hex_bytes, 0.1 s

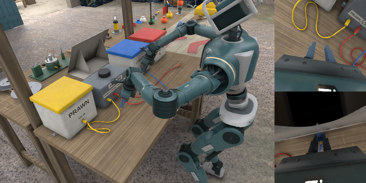R 0 760 1334, -34 91 23, 54 -1 84, 16. L -125 687 852, -36 93 10, 24 -1 97, 30. Base. Camera 816, -4 58 81, 100 7 0

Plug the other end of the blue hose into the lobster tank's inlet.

800800800800800800B94800800800800800800B93800800800
